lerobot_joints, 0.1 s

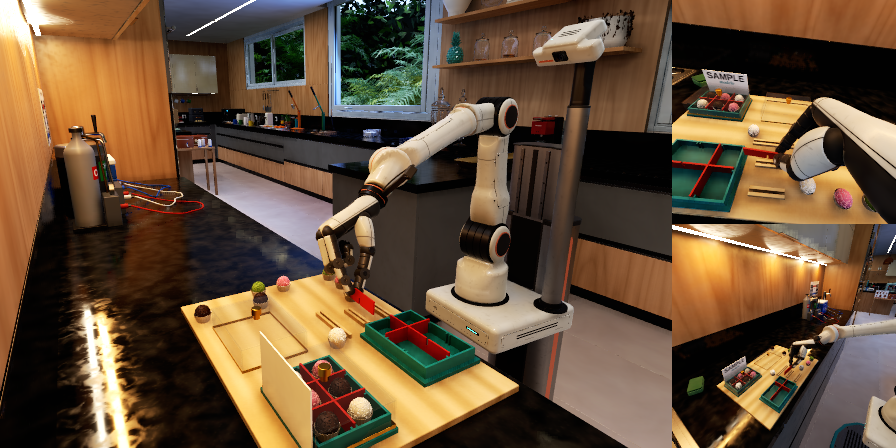R joints -11 -5 115 13 29 7, 621 202 75, 10 47 -88, 99 -15 4, 0, tips 22 56 176, 25 73 178, 9 62 92, -14 58 82, -31 58 75. Torso joints 364. Camera 1005 894 425, -43 -86 -27, -89 45 0
{"j1.pos": -11.5, "j2.pos": -5.0, "j3.pos": 114.8, "j4.pos": 13.4, "j5.pos": 28.6, "j6.pos": 6.8, "grip.pos": 0, "thumb_x.pos": 21.9, "thumb_y.pos": 56.2, "thumb_z.pos": 175.7, "index_x.pos": 24.7, "index_y.pos": 73.5, "index_z.pos": 178.0, "middle_x.pos": 9.1, "middle_y.pos": 61.6, "middle_z.pos": 92.2, "ring_x.pos": -14.0, "ring_y.pos": 57.7, "ring_z.pos": 82.4, "little_x.pos": -30.6, "little_y.pos": 58.4, "little_z.pos": 74.6, "t1.pos": 364.3}

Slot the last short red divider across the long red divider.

{"j1.pos": -15.9, "j2.pos": -6.6, "j3.pos": 114.6, "j4.pos": -5.0, "j5.pos": 28.8, "j6.pos": 30.0, "grip.pos": 0, "thumb_x.pos": 24.8, "thumb_y.pos": 84.1, "thumb_z.pos": 164.0, "index_x.pos": 28.8, "index_y.pos": 44.2, "index_z.pos": 164.0, "middle_x.pos": 9.1, "middle_y.pos": 62.6, "middle_z.pos": 89.2, "ring_x.pos": -14.0, "ring_y.pos": 59.7, "ring_z.pos": 80.4, "little_x.pos": -30.5, "little_y.pos": 59.4, "little_z.pos": 72.6, "t1.pos": 364.3}
